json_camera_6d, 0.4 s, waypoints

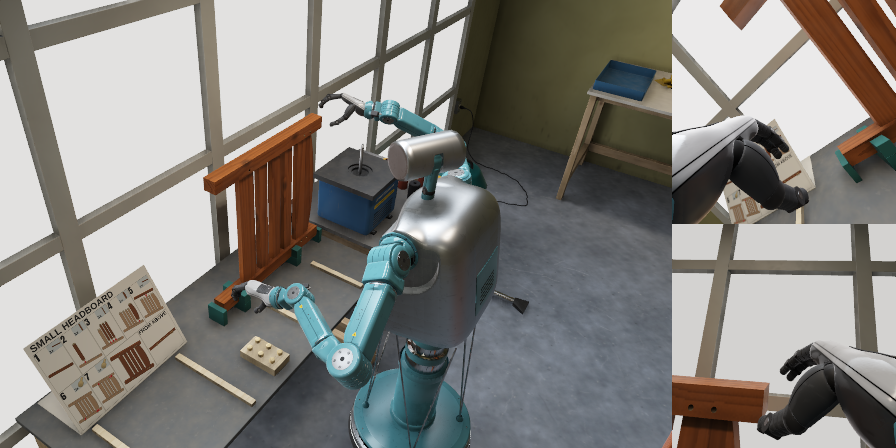R -30 -395 2069, -87 48 11, -47 -87 13, 64, tips 15 7 124, 21 86 126, 4 86 126. L -270 240 1764, -47 54 70, 78 62 5, 56, tips 15 -11 124, 21 -82 126, 4 -82 125. Base. Camera 1474, 6 -81 -59
{"right": {"position": [-0.030, -0.395, 2.069], "rotation": [-0.158, -0.059, -0.986, -0.471, -0.873, 0.128], "gripper": 0.064, "thumb": [0.015, 0.007, 0.124], "index": [0.021, 0.086, 0.126], "middle": [0.004, 0.086, 0.126]}, "left": {"position": [-0.270, 0.240, 1.764], "rotation": [0.404, -0.573, 0.713, 0.783, 0.620, 0.054], "gripper": 0.056, "thumb": [0.015, -0.011, 0.124], "index": [0.021, -0.082, 0.126], "middle": [0.004, -0.082, 0.125]}, "base": [0.000, 0.000, 0.000]}

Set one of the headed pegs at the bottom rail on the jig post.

{"right": {"position": [-0.036, -0.404, 2.088], "rotation": [-0.101, -0.363, -0.926, -0.696, -0.640, 0.326], "gripper": 0.065, "thumb": [0.015, 0.006, 0.124], "index": [0.021, 0.086, 0.126], "middle": [0.004, 0.086, 0.126]}, "left": {"position": [-0.208, 0.372, 1.787], "rotation": [0.313, -0.559, 0.767, 0.942, 0.283, -0.178], "gripper": 0.057, "thumb": [0.015, -0.011, 0.124], "index": [0.021, -0.082, 0.126], "middle": [0.004, -0.083, 0.125]}, "base": [0.000, 0.000, 0.000]}
